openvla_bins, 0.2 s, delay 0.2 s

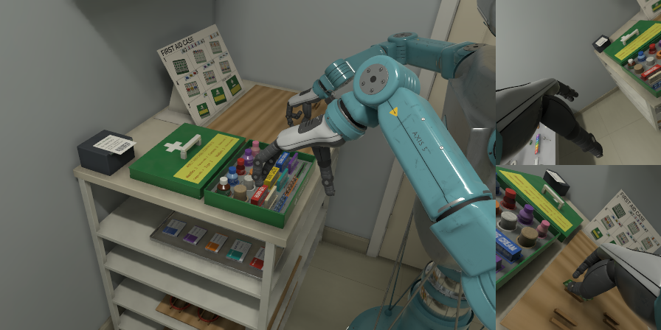R 160 -129 1288, -6 83 55, -91 -27 31, 3, tips 15 34 124, 16 60 125, 7 44 74. L 80 30 663, -4 83 55, 97 18 -19, 96, tips 15 12 123, 21 -106 124, 4 -106 125. Base. Camera 680, 4 -83 -55

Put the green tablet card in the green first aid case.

129 126 137 128 128 128 7 128 128 128 128 128 128 128 128 128 128 128 128 128 128 128 255 128 128 128 128 128 128 128 128 128 128 128 128
